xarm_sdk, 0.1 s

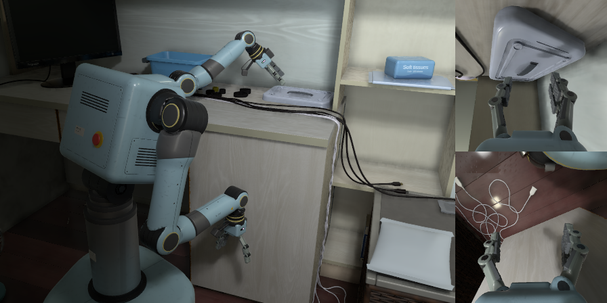R 331 -237 334, 0 0 -100, 0 100 0, 104. L 837 -27 851, 56 -43 -71, 68 72 10, 70. Camera -632 -1084 1260, 68 63 -38, 68 -73 2
right.set_servo_cartesian([331.0, -237.3, 333.8, -180.0, -0.2, -180.0])
right.set_gripper_position(850)
left.set_servo_cartesian([837.5, -26.9, 851.0, 172.0, 44.1, 131.2])
left.set_gripper_position(572)

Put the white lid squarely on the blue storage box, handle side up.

right.set_servo_cartesian([330.9, -237.3, 333.5, -180.0, -0.2, -180.0])
left.set_servo_cartesian([851.8, -35.3, 829.2, 171.9, 44.3, 131.3])
